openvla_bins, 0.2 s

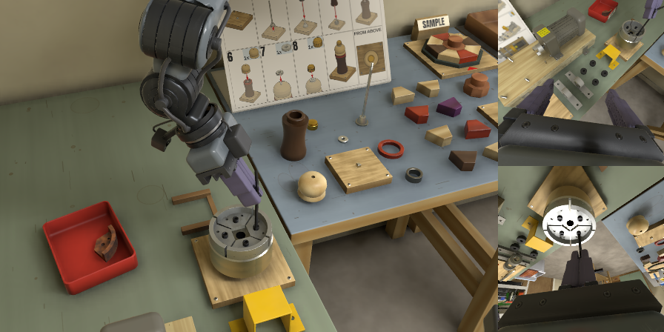R 2 43 778, 49 72 49, 21 -65 73, 5. L 162 223 487, -62 33 71, 54 -47 69, 94. Base. Camera 705, 0 -75 -66

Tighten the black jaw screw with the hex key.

129 127 129 128 158 155 0 128 128 128 128 128 128 255 128 128 128
